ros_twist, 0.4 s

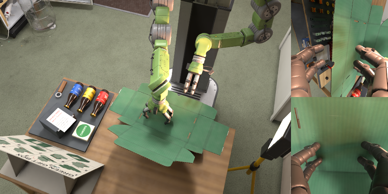R 556 -48 777, 1 0 -100, 0 100 0, 84, tips 19 -47 147, 18 52 146, -18 48 146, -18 -48 146. L 371 57 799, 77 0 -64, 64 0 77, 64, tips 18 40 147, 18 -40 146, -18 -40 146, -18 40 147. Base. Camera 1184 131 1910, -52 -20 -83, -35 94 -1

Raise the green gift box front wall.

right_twist: {linear: {x: -0.001, y: 0.000, z: 0.000}, angular: {x: 0.00, y: 0.01, z: 0.00}}
right_gripper: {position: 0.064}
right_thumb: {thumb_x: 0.000, thumb_y: 0.000, thumb_z: 0.000}
right_index: {index_x: 0.000, index_y: -0.006, index_z: -0.002}
right_middle: {middle_x: 0.000, middle_y: 0.000, middle_z: 0.000}
right_ring: {ring_x: 0.000, ring_y: 0.000, ring_z: 0.000}
left_twist: {linear: {x: 0.002, y: 0.000, z: 0.000}, angular: {x: 0.00, y: -0.01, z: 0.00}}
left_gripper: {position: 0.064}
left_thumb: {thumb_x: 0.000, thumb_y: 0.000, thumb_z: 0.000}
left_index: {index_x: 0.000, index_y: 0.000, index_z: 0.000}
left_middle: {middle_x: 0.000, middle_y: 0.000, middle_z: 0.000}
left_ring: {ring_x: 0.000, ring_y: 0.000, ring_z: 0.000}
cmd_vel: {linear: {x: 0.000, y: 0.000}, angular: {z: 0.000}}
